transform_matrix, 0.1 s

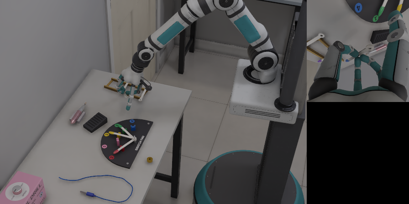R 647 170 918, 38 10 -92, 91 12 39, 7, tips 0 -11 133, 98 -31 140, 8 10 133, -6 8 131, -97 -32 140. Base. Camera 118 1764 2300, 18 -74 -65, -97 -24 0
matrix: -0.149 0.912 0.383 0.647 0.988 0.117 0.105 0.170 0.051 0.393 -0.918 0.918; gripper: 0.007; thumb: 0.000 -0.011 0.133; index: 0.098 -0.031 0.140; middle: 0.008 0.010 0.133; ring: -0.006 0.008 0.131; little: -0.097 -0.032 0.140
base: 0.000 0.000 0.000

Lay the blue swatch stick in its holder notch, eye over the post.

matrix: -0.222 0.924 0.310 0.620 0.974 0.195 0.115 0.220 0.046 0.327 -0.944 0.919; gripper: 0.000; thumb: 0.000 -0.009 0.131; middle: 0.005 0.006 0.130; ring: -0.005 0.008 0.131
